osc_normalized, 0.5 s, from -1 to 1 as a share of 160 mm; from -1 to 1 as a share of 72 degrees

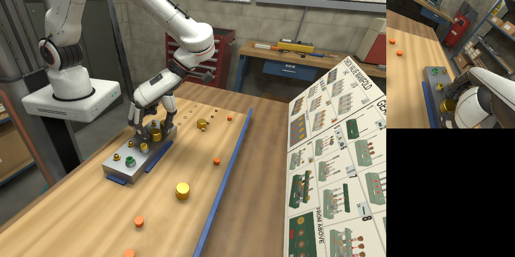R 516 -240 79, 0 1 -100, -87 -49 0, 39, tips 21 36 176, 34 97 178, 9 96 178, -14 57 92, -31 56 81. Base. Camera 694 -722 454, -10 81 -58, 99 16 6

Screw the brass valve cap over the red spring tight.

[-0.006, 0.004, -0.002, 0.003, 0.002, 0.800, 0.43, 0.006, -0.001, 0.000, 0.000, 0.000, 0.000, 0.000, 0.000, 0.000, 0.000, 0.000, 0.007, 0.005, -0.001, 0.019, 0.000, 0.000, 0.000]
